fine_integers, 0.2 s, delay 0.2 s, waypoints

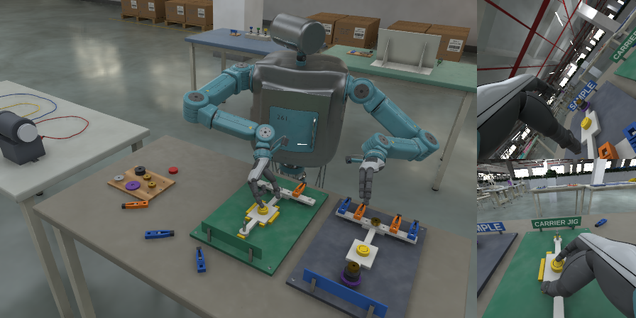R 571 10 58, 35 59 -72, 82 -57 -6, 32, tips 15 16 124, 12 83 126, 6 44 74. L 571 290 130, 70 8 -71, -71 19 -68, 96, tips 15 12 123, 21 -106 124, 4 -106 125. Base. Camera 1479 175 748, -82 -25 -51, -30 95 2
57063,959,5772,-23166,-11813,-8803,3245,1511,1591,12404,1249,8318,12618,605,4353,7388,57114,29044,13047,-15826,18480,-5635,9600,1517,1196,12311,2120,-10567,12424,406,-10621,12529,0,0,0

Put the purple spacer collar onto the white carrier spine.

56959,-5365,9772,-24635,-12749,-9955,2966,1545,1536,12406,1440,7771,12532,600,4355,7400,57063,29013,13068,-15820,18472,-5636,9600,1513,1192,12312,2123,-10561,12426,406,-10614,12531,2,6,-2
